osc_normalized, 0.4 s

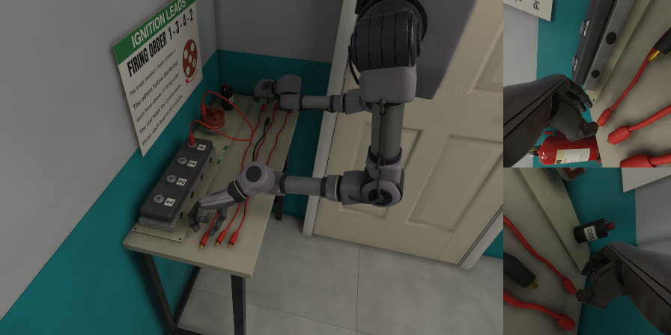R 472 -354 849, 18 -56 -81, 98 9 16, 28, tips 15 25 124, 22 68 125, 5 68 125, -11 40 66, -27 38 59. L 383 350 848, 7 58 -81, -98 -10 -15, 28, tips 15 -25 124, 22 -69 125, 5 -68 125, -11 -40 66, -27 -38 59. Base. Camera 37 864 1647, 27 -68 -68, -93 -38 1

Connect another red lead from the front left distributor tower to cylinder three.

[0.002, -0.006, -0.165, 0.000, 0.000, 0.020, 0.41, 0.000, 0.000, 0.000, 0.000, 0.000, 0.000, 0.000, 0.000, 0.000, 0.000, 0.000, 0.000, 0.000, 0.000, 0.000, 0.009, -0.001, -0.164, 0.009, -0.001, 0.029, 0.40, 0.000, 0.000, 0.000, 0.000, 0.000, 0.000, 0.000, 0.000, 0.000, 0.000, 0.000, 0.000, 0.000, 0.000, 0.000, 0.000, 0.000, 0.000]
